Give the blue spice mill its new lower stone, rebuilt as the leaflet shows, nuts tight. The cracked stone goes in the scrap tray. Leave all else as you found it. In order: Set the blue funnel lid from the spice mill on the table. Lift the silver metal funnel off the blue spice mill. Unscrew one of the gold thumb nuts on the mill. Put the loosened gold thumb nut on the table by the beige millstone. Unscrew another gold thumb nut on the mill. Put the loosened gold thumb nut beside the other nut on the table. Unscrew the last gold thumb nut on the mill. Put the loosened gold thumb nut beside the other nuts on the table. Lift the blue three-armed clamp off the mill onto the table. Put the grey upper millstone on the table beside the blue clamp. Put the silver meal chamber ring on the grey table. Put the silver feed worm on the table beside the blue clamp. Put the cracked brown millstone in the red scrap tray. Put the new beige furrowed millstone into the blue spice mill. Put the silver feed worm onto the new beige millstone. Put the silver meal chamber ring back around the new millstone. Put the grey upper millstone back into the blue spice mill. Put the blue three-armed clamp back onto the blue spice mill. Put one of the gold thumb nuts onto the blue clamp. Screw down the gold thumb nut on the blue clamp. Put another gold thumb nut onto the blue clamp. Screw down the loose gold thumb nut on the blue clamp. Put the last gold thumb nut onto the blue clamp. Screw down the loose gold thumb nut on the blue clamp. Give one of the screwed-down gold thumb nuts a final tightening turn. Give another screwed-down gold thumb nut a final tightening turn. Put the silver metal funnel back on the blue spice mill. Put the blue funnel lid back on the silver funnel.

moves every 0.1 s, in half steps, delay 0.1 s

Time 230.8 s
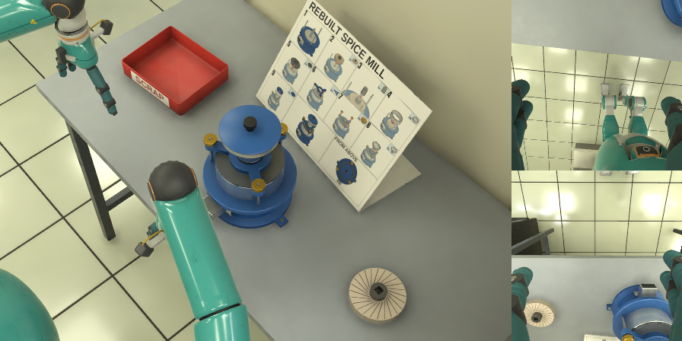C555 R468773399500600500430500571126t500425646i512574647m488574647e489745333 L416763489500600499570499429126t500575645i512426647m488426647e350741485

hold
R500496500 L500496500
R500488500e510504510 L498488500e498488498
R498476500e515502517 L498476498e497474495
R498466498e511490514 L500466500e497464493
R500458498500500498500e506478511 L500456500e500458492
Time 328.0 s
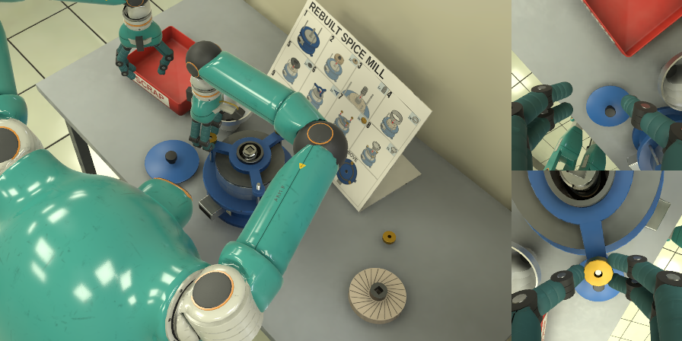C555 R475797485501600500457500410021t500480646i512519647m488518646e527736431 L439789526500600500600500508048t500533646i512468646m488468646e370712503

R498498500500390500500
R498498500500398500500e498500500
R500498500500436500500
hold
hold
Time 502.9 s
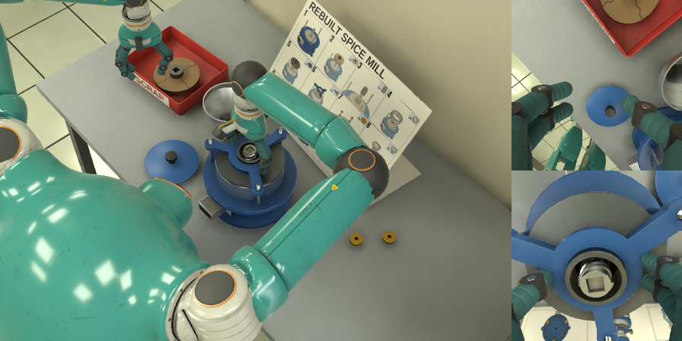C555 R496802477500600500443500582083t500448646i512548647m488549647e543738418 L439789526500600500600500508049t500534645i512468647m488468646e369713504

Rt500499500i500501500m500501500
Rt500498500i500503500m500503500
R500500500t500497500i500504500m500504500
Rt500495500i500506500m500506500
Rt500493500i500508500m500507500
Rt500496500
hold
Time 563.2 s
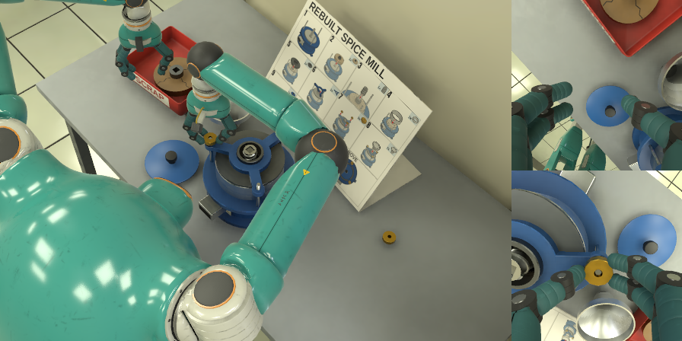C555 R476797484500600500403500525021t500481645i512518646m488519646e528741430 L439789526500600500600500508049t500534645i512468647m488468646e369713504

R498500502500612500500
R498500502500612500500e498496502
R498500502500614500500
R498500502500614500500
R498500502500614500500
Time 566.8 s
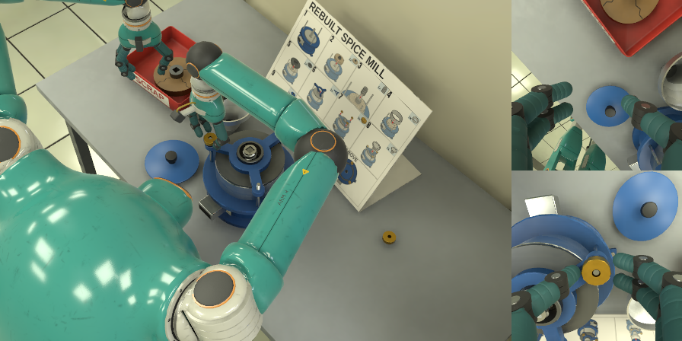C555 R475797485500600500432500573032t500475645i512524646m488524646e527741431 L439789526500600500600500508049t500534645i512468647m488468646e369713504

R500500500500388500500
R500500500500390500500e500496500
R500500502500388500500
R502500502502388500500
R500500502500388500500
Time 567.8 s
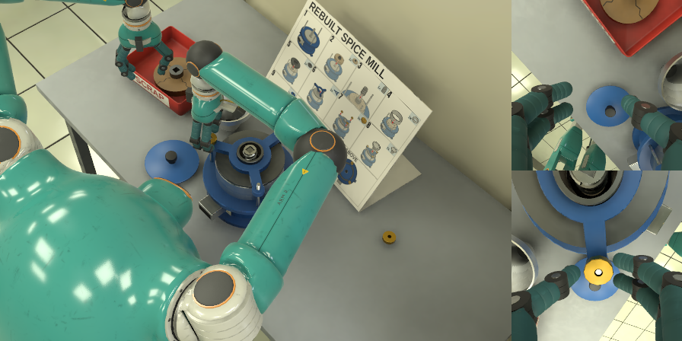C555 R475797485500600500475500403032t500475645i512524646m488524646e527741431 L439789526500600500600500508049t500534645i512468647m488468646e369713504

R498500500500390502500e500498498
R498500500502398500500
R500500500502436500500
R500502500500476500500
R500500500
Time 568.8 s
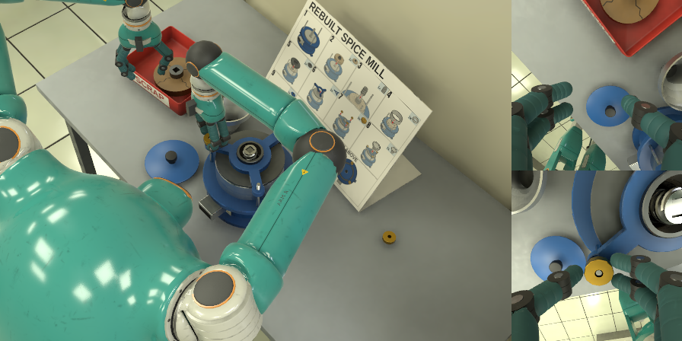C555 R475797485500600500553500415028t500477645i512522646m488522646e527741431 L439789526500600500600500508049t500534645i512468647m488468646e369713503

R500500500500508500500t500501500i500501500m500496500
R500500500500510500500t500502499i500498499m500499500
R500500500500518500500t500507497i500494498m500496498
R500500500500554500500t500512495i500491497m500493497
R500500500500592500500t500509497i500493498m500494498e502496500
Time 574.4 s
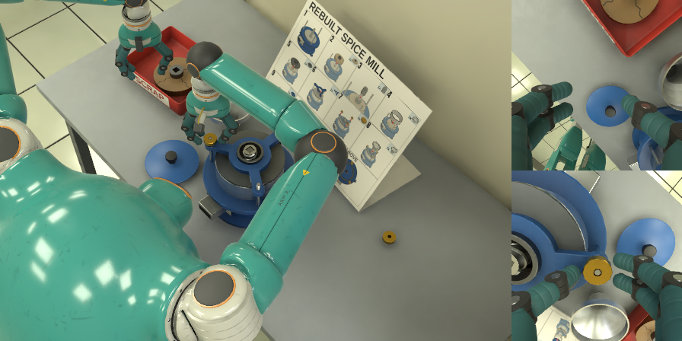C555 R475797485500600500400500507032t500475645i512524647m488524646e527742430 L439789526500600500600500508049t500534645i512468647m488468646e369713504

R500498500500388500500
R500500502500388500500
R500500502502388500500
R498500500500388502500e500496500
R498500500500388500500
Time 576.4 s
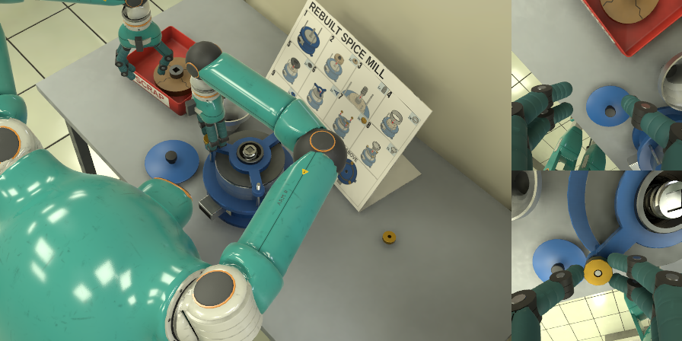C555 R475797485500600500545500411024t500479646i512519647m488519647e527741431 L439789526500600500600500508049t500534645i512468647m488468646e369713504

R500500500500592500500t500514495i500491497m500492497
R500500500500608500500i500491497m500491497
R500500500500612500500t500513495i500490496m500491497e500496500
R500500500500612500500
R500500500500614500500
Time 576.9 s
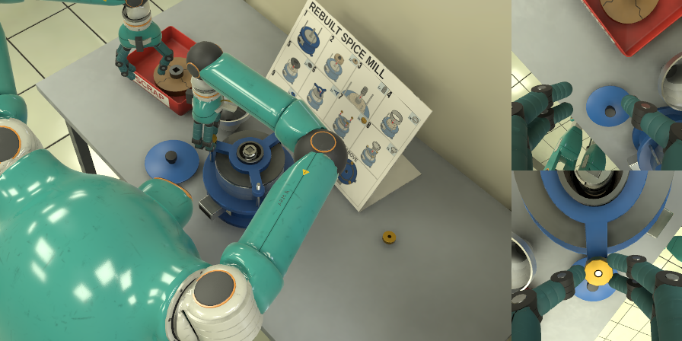C555 R475797485500600500469500405021t500481645i512518647m488519646e527741431 L439789526500600500600500508049t500534645i512468647m488468646e369713504

R500500500500612500500i500490497
R498500500500612500500e500496500
R498500500500614500500
R498500500500614500500
R498500500498612500500
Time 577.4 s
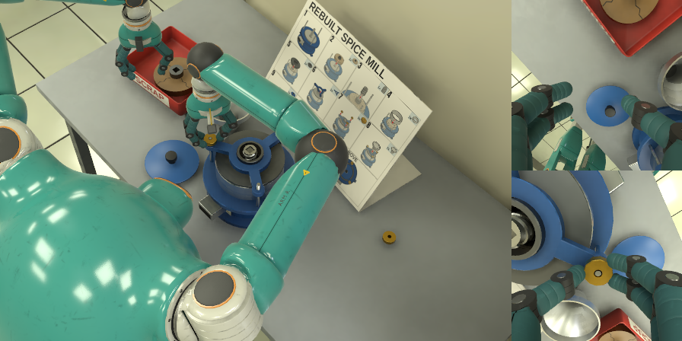C555 R475797484500600500400500493021t500480645i512518646m488519646e528741430 L439789526500600500600500508049t500534645i512468647m488468646e369713504

R498500500498612500500e498496500
R498500500500614500500
R498500502500612498500
R498500502500612500500
R498500502500612500500e502496500
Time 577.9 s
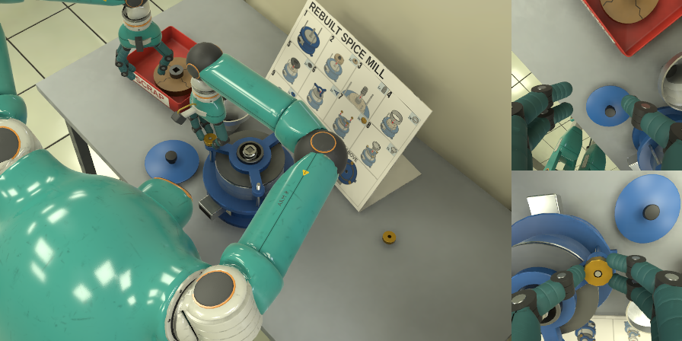C555 R475797484500600500446501584021t500480645i512518646m488518646e527741430 L439789526500600500600500508049t500534645i512468647m488468646e369713503

R500500502500614500500
R500500502500614498500
R500500502500612498500
R500500502500612500500e498496500
R500500502500614500500
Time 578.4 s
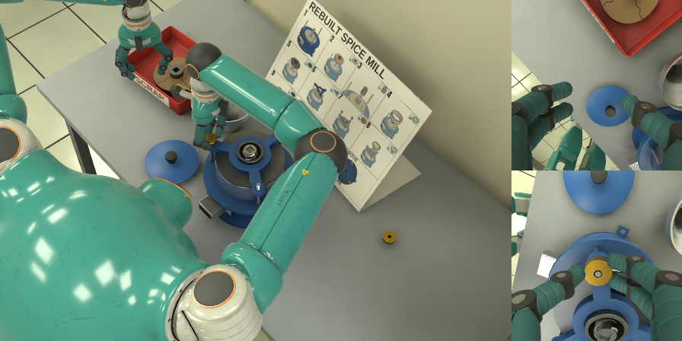C555 R475797484500600500548500588021t500480645i512517646m488518646e527741431 L439789526500600500600500508049t500534645i512468647m488468646e369713504

R500500502500614500500
R500500502500614500500
R500500502500614500500e500496502
R500500502498612500500
R500500500498606500500
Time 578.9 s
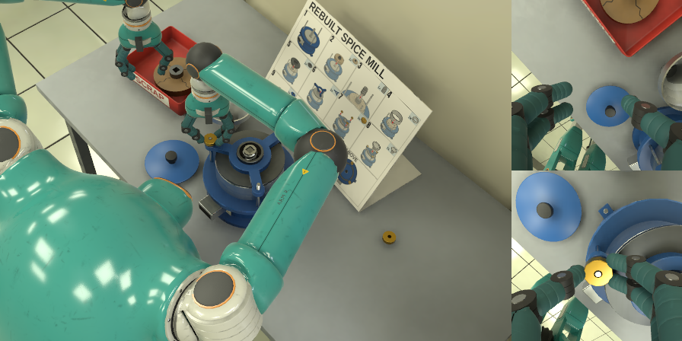C555 R475797485500600500600500499021t500480645i512518646m488519646e527741430 L439790526500600500600500508049t500534645i512468647m488468646e369713504

R500500500500566500500
hold
hold
hold
R500500500500496500500t500507498i500495499m500495499
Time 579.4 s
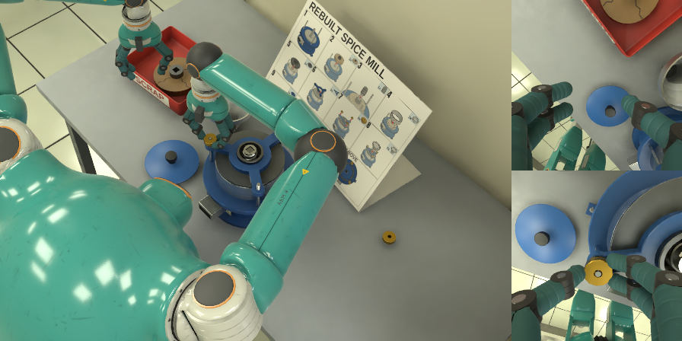C555 R475797485500600500592500460021t500480645i512518646m488519646e527741431 L439789526500600500600500508049t500534645i512468647m488468646e369713504

R500500500500492500500t500499500i500499500m500499500
R500500500500484500500t500498500i500501500m500502500
R498500500500470500500t500497500i500503500m500503500
R498500500500436500500t500497500i500504500m500504500
R500500500500404500500t500497500e498494500
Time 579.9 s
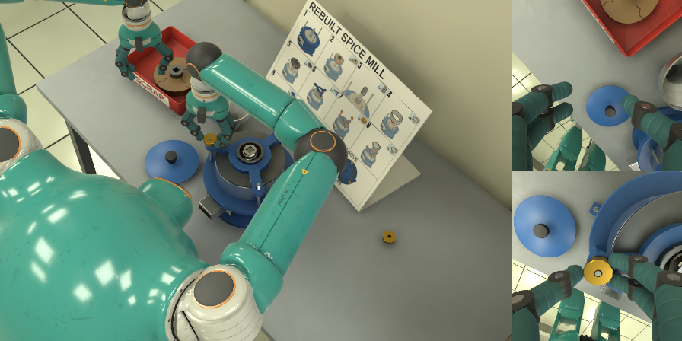C555 R475797485500600500596500473025t500478645i512520647m488520646e527741431 L439789526500600500600500508049t500534645i512468647m488468646e369713504

R500500500500392500500m500502500
R500500498500390500500i500502500
R500502498500390500500m500501500
R502500500500388500500m500501500
R502500500500388502500e502496500
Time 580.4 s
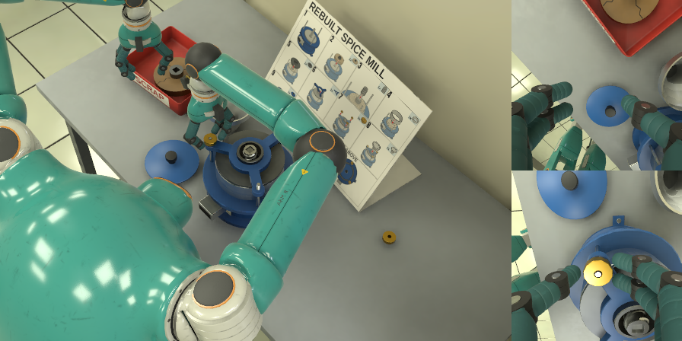C555 R475797484501600500567500574031t500475645i512524647m488523646e527741431 L439790526500600500600500508049t500534645i512468647m488468646e369713504

R500500500500390502500t500499500
R500498500500388500500
R500500500500388500500
R502500500500388500500
R502500500500388502500e502498498
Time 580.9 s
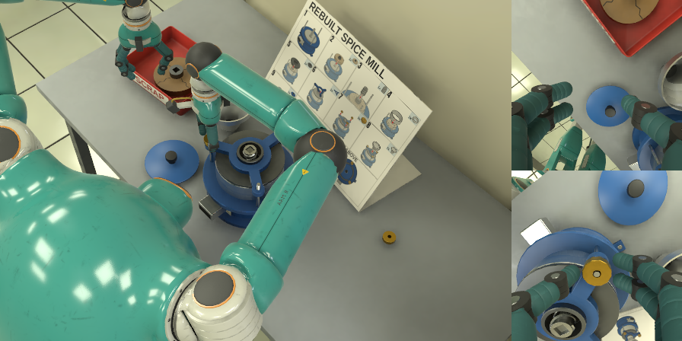C555 R475797484500600500467501595033t500474645i512524647m488524647e527741431 L439789526500600500600500508049t500534645i512468647m488468646e369713504

R500500500500390502500
R500500500500388500500
R500500500500388500500
R500500502500390502500e500496500
R500500502500390502500
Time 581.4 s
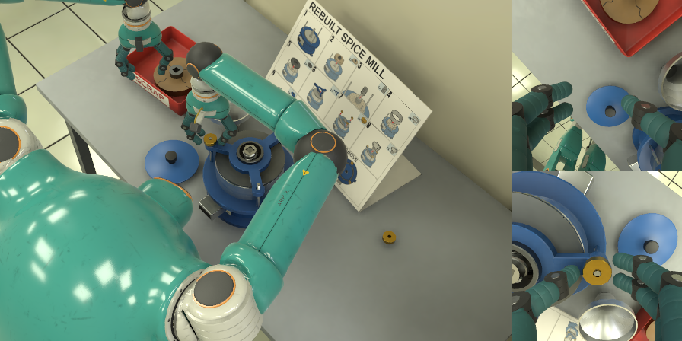C555 R475797484500600499402500518033t500474645i512524647m488524647e527742431 L439789526500600500600500508049t500534645i512468647m488468646e369713504

R500500502502388500500
R500500500502388500500
R500500500500390500500
R500500500500390500500e498496502
R498500500500388500500
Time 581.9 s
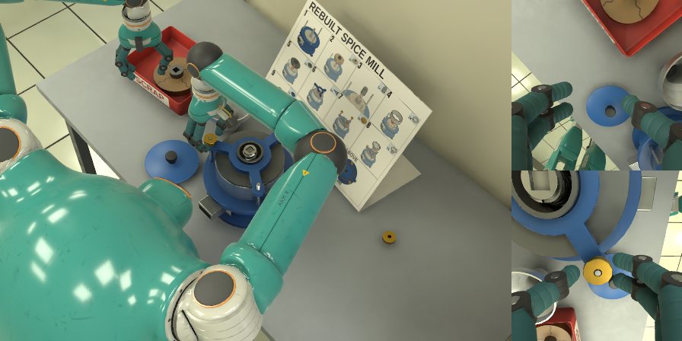C555 R475797485500600500437500423033t500474645i512524647m488524647e527742431 L439789526500600500600500508049t500534645i512468647m488468646e369713504

R500500500500386500500
R500500500500388500500
R498500502500390502500e500496500
R498500500500398502500
R500500500500436500500
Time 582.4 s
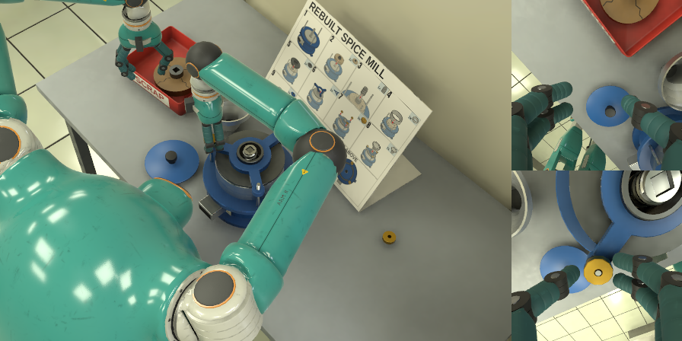C555 R475797485500600500528500404033t500474645i512524647m488524647e527741431 L439789526500600500600500508049t500534645i512468647m488468646e369713504

R500500500500478500500
hold
hold
R502500500502504500500t500504500i500495499m500496500
R502500500502508500500t500505500i500494499m500495500
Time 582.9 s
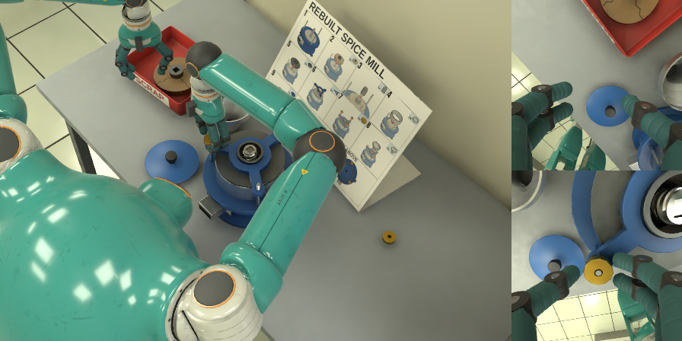C555 R475797485500600499554499416033t500474645i512524647m488524647e527741431 L439789526500600500600500508049t500534645i512468647m488468646e369713504

R500500500500510500500t500505500i500494500
R500500500500510500500t500505500i500495500m500495500
R498500500500508500500t500501500i500499500m500499500
R498500500500516500500t500505498i500496498m500496498
R500500500500552500500t500510496i500493497m500492497
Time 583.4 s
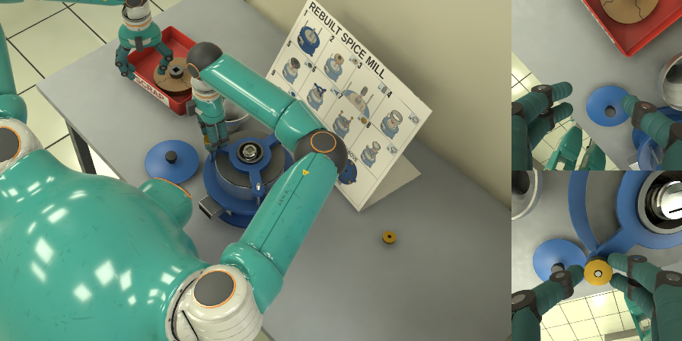C555 R475797485500600500547500412024t500479646i512519647m488520647e527741431 L439789526500600500600500508049t500534645i512468647m488468646e369713504

R500500500498588500500t500513495i500490496m500490496
R500500500498604500500i500491497e498496500
R500500500500606500500i500491497m500490497
R500500500500608498500
R500500500500608500500
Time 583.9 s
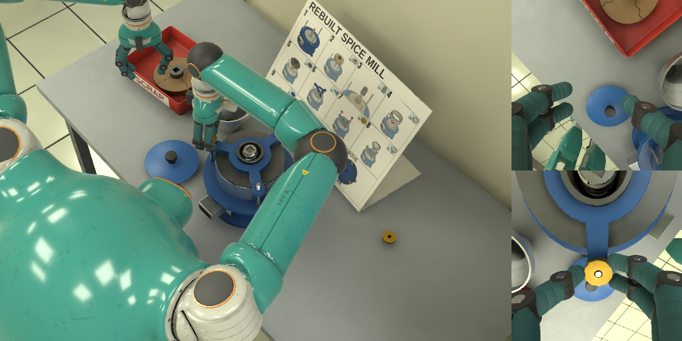C555 R475798485500600500462500407021t500480645i512518646m488519646e527741430 L439789526500600500600500508049t500534645i512468647m488468646e369713503

R498498500500610500500e500496500
R498500500500608500500
R498500500500608500500
R500500500500608500500
R498500500500608500500e500496502
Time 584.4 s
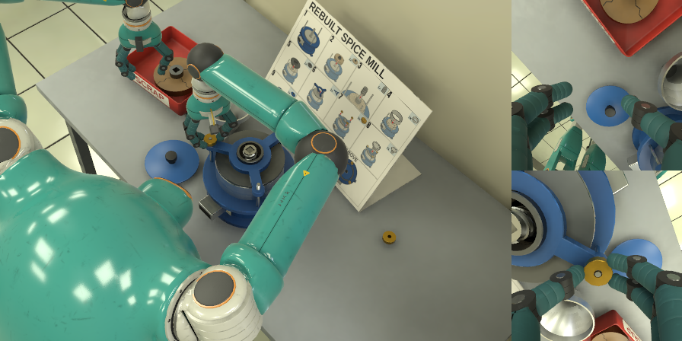C555 R475798484500600500403500476021t500480645i512518646m488519646e527742430 L439789526500600500600500508049t500534645i512468647m488468646e369713503

R498500502500608500500
R500500502500606500500
R500500502500600500500
R500500502500564500500
R500500502500522500500
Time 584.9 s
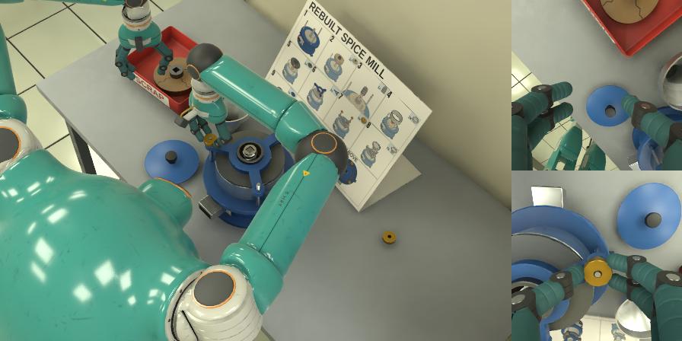C555 R475798484500600500431500572021t500480645i512518646m488518646e528742430 L439789525500600500600500508049t500534645i512468647m488468646e369713504

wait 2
Rt500510497i500494498m500494498
Rt500503499i500498499m500498499
Rt500499500i500501500m500501500
Rt500498500i500502500m500502500
Rt500497500i500503500m500503500
Rt500496500i500504500m500504500
R500500500t500495500i500506500m500505500
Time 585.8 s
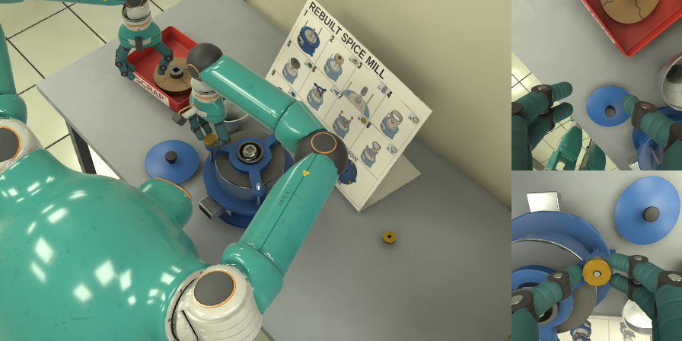C555 R475798484500600500434500575026t500477645i512520646m488520646e527742430 L439789526500600500600500508049t500534645i512468647m488468646e369713504

Rt500497500m500505500
Ri500504500
hold
R500496500
R500478500
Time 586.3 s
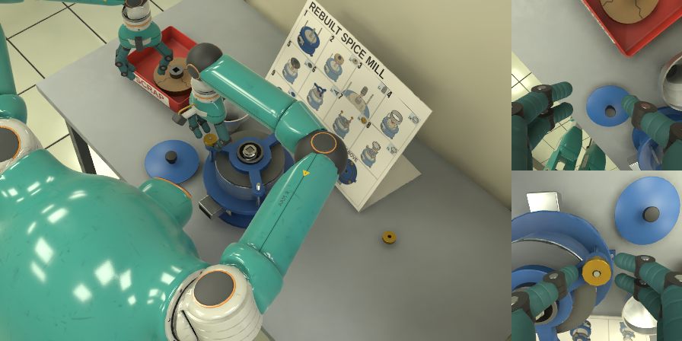C555 R475798484500600500434500575036t500473645i512526646m488526646e527742430 L439789526500600500600500508049t500534645i512468647m488468646e369713504

R504458499
R526446491500502500500e519464487
R551446479500504500500
R575466470500506500500
R593488463498508500500
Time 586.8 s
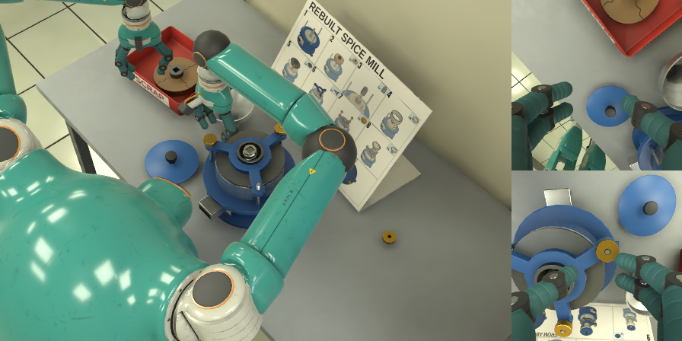C555 R481787482500600501435500576037t500473645i512526646m488526646e532735427 L439789526500600500600500508049t500534645i512468647m488468646e369713504

R599498460498508500500
R597500460500508500500
R602502459500508500500
R601504460498508500500e554498429
R597510462498508500500e545498433
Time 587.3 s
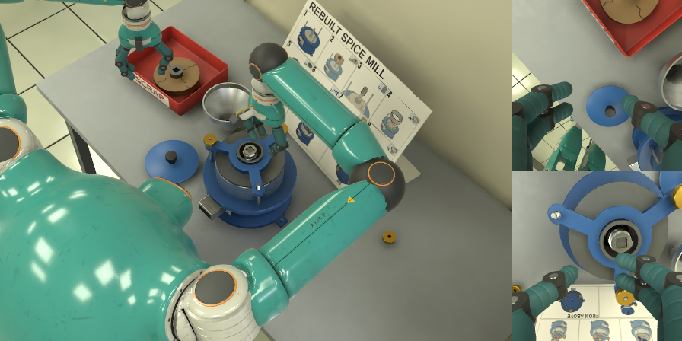C555 R508785471500600501441499581037t500473645i512526646m488526646e551736410 L439789526500600500600500508049t500534645i512468647m488468646e369713504

R595520461498508500500e542508431
R593532463500508500500e535514433
R591538463500508498500
R588546464500508498500
R586552466500508500500
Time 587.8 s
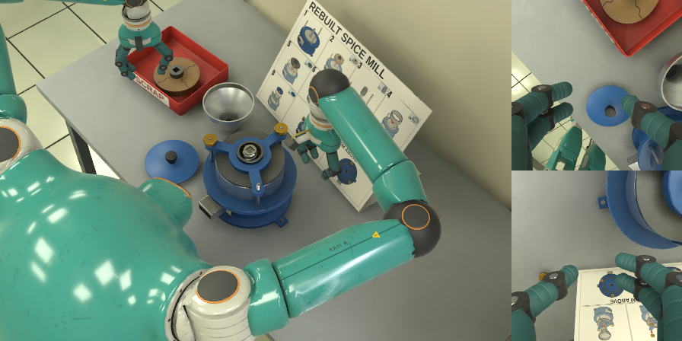C555 R534792461500600500448500585037t500473645i512526646m488526646e562738391 L439789526500600500600500508049t500534645i512468647m488468646e369713503

R586554466500508500500
R584552465500506500500
R586554466500506500500
R584556465500508500500
R582558467500508498500
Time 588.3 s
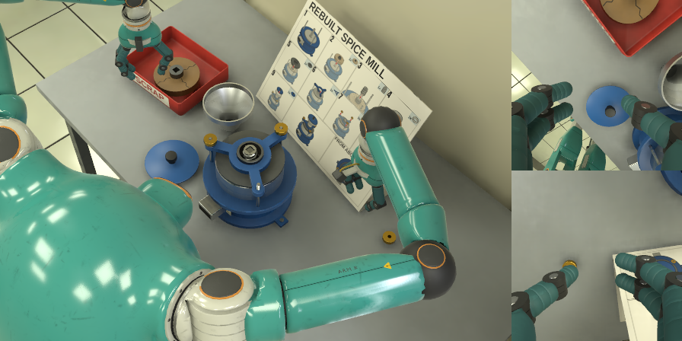C555 R558806452499600500454500589037t500473645i512526646m488526646e566745377 L439789526500600500600500508049t500534645i512468647m488468646e369713503

R573560471500506498500e503516476
R549556481
R524550490
R507532497
R500510500500502498500
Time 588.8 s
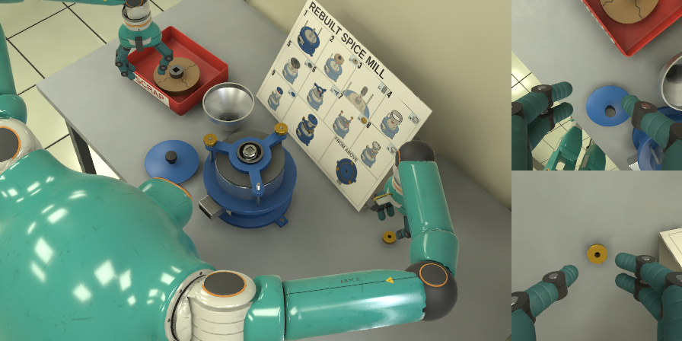C555 R574821445500600500458500591037t500473645i512526646m488526646e567751371 L439789526500600500600500508049t500534645i512468647m488468646e369713503

hold
R500498500
hold
hold
R502522502
R502542502
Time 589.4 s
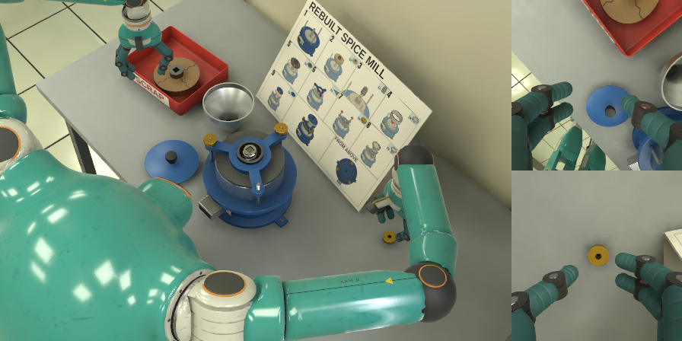C555 R575823445500600500458500591037t500473645i512526646m488526646e567751371 L439789526500600500600500508049t500534645i512468647m488468646e369713503

R500546500
R502536502
R500532500
R498524498
R500512500
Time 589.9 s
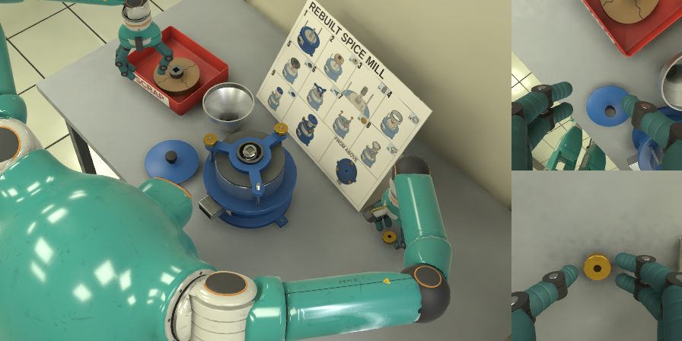C555 R575834445500600500458500591037t500473645i512526646m488526646e566757373 L439789526500600500600500508049t500534645i512468647m488468646e369713503

hold
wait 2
Rt500505500i500496500m500496500
hold
Rt500505500
Rt500505500i500496500m500496500
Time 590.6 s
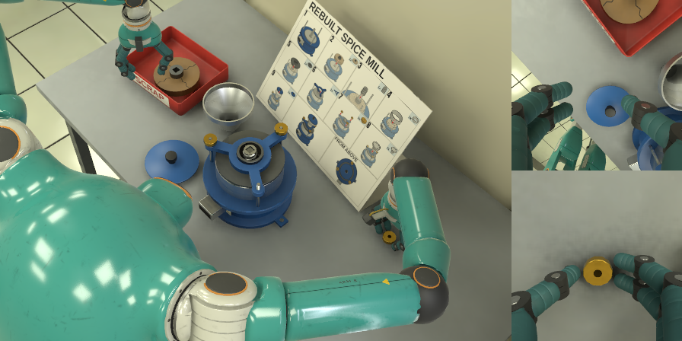C555 R575835445500600500458500591033t500475645i512525646m488525646e566757373 L439789526500600500600500508049t500534645i512468647m488468646e369713503

Rt500505500i500496500m500496500
Rt500505500
Rt500500499i500496501m500496501
Rt500503499i500499500m500499500
R500502500t500508497i500495498m500495498
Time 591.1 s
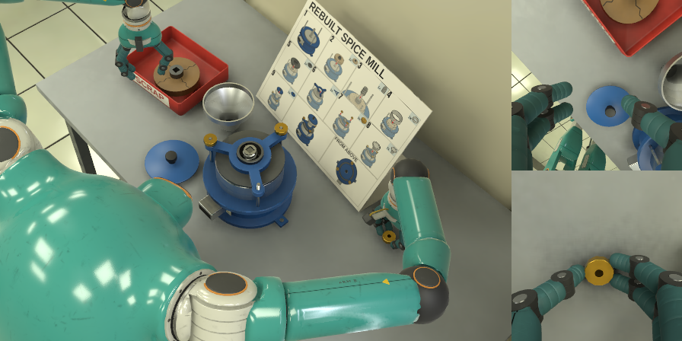C555 R575835445500600500458500591024t500480646i512521646m488521646e566757373 L439789526500600500600500508049t500534645i512468647m488468646e369713503

Rt500514496i500492497m500493497
R500496500t500514495i500491497m500491497
R500484500i500491497
R496464501500494502500i500490497m500491497
R487444504500482502500
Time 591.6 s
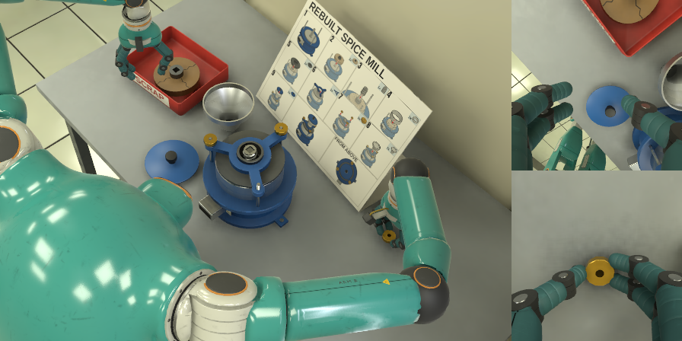C555 R575834445500600500458500591021t500482645i512520646m488520646e566757373 L439789526500600500600500508049t500534645i512468647m488468646e369713504

R468432506500460500500
R446430508500430500500e504460501
R429436511500408500500e503462507
R422442512500398500500
R420446511498394502500
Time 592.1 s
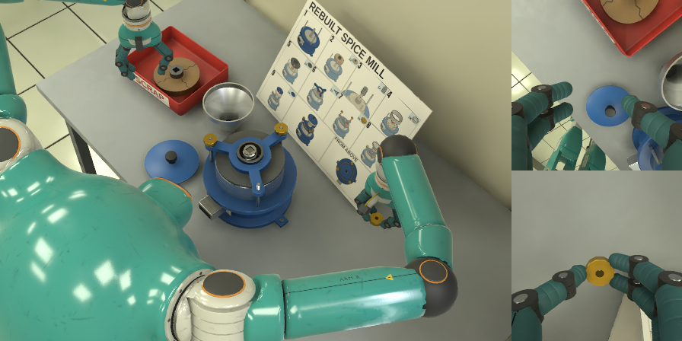C555 R564817447500600500419500559021t500482645i512520646m488520646e567748372 L439789526500600500600500508049t500534645i512468647m488468646e369713503

R420446511500396502500
R418446513500394502500
R420446511500394500500e494476533
R420446513500394502500e491474537
R420450511500396502500e488480540
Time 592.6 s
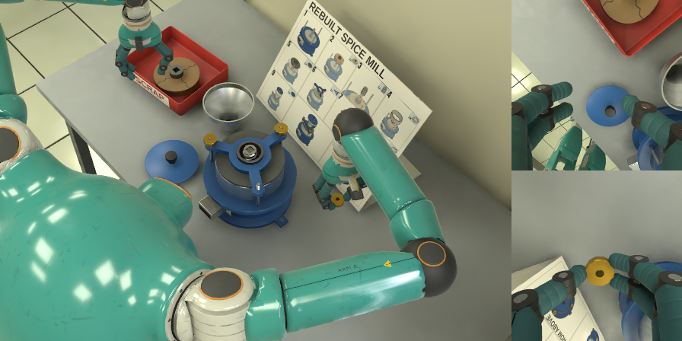C555 R541801450500600500408501462021t500482645i512520646m488520646e566742379 L439789526500600500600500508049t500534645i512468647m488468646e369713504

R420452511500396500500e485482544
R420458511500396500500e483486548
R418462513500394502500e480486551
R420468511500396502500
R420480511500398502500
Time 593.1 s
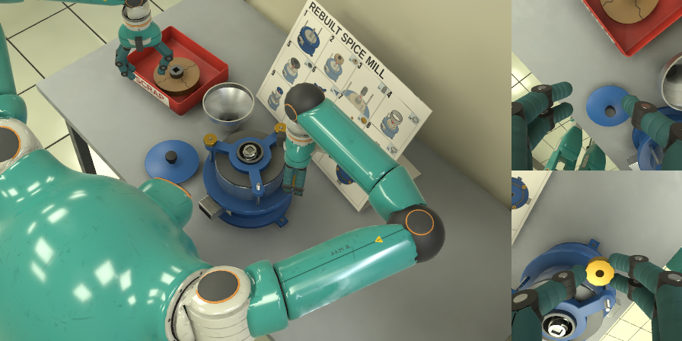C555 R521790453500600500473500404021t500482645i512520646m488520646e561737392 L439789526500600500600500508049t500534645i512468647m488468646e369713503

R420490511500398500500
R439512509500422500500
R471534505500460502500
R492536500500486502500
hold
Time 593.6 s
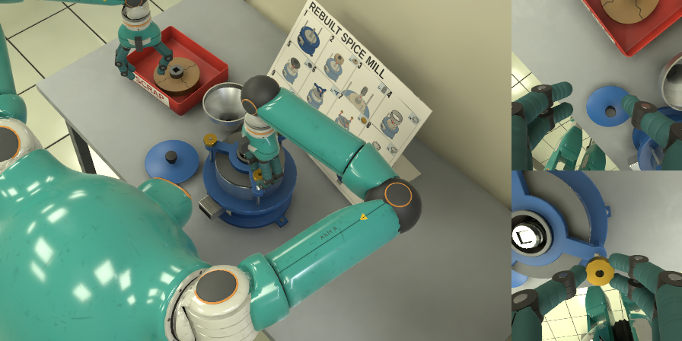C555 R501790455500600499556499417021t500482645i512520646m488520646e555740404 L439789526500600500600500508049t500534645i512468647m488468646e369713504

R500502500
R500500500
hold
R500502500
R500506502
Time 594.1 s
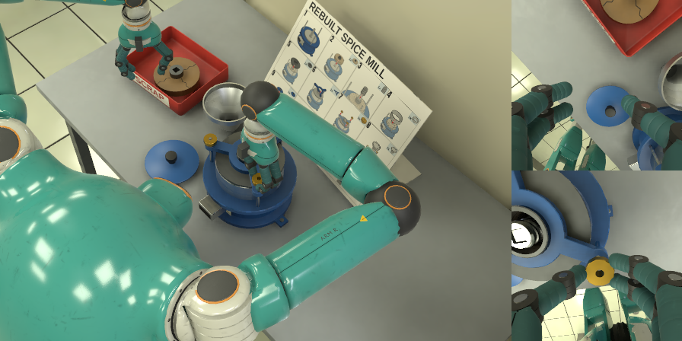C555 R501792455500600500557500418021t500482645i512520646m488520646e555741404 L439789526500600500600500508049t500534645i512468647m488468646e369713504

R500508502
R500508500
R500510500
R500510500
R500508500
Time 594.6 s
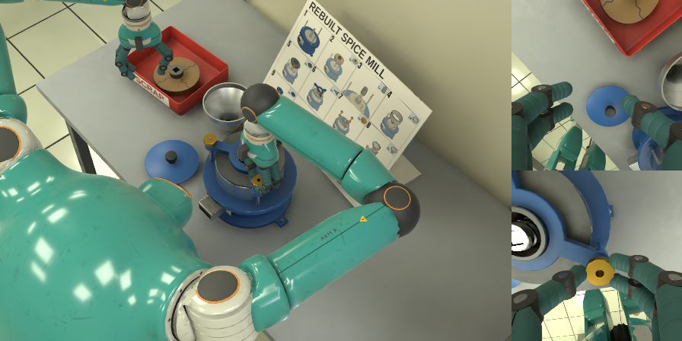C555 R501794456500600500557500418021t500482645i512520646m488520646e555742404 L439789526500600500600500508049t500534645i512468647m488468646e369713504

R500508500
R500510500
R500510500
R500508500
R500500500
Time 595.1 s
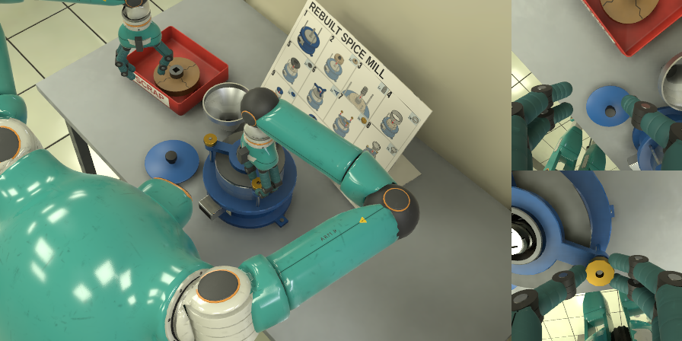C555 R501797456500600500557500418021t500482645i512520646m488520646e555744404 L439789526500600500600500508049t500534645i512468647m488468646e369713504

hold
hold
hold
hold
hold
R502500498500520500500
